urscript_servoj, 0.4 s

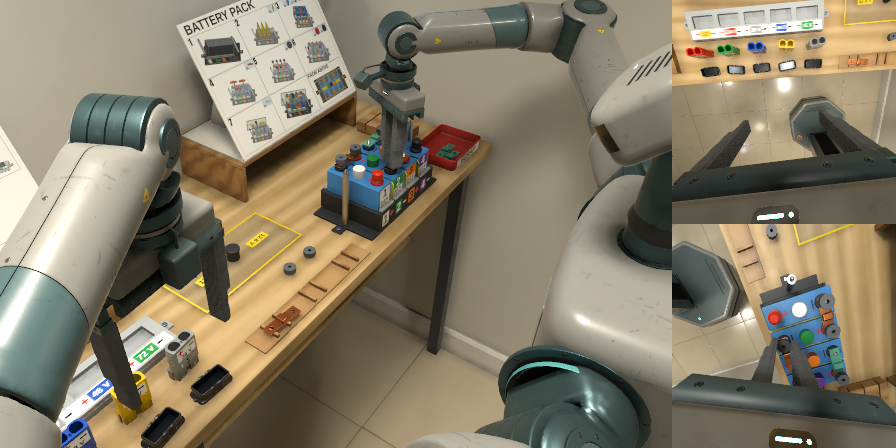R joints 114 64 -109 108 -79 89 163, 544 -407 133, 0 0 -100, 86 -51 0, 24. L joints 124 56 -92 119 -60 102 -113, 451 287 292, 0 0 -100, 0 -100 0, 128. Torso joints 618. Base. Camera 81 565 803, 41 -67 -62, -85 -53 0
servoj([1.9874, 1.1192, -1.8980, 1.8932, -1.3864, 1.5584, 2.8502]) # right
rq_move(208) # right
servoj([2.1665, 0.9721, -1.6118, 2.0854, -1.0502, 1.7887, -1.9759]) # left
rq_move(0) # left
set_torso([0.618])
set_base([0.000, 0.000, 0.0000])

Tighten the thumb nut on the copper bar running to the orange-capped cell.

servoj([1.9892, 1.1167, -1.9002, 1.8874, -1.3799, 1.5612, 2.8832]) # right
rq_move(255) # right
set_base([0.000, 0.000, 0.0001])
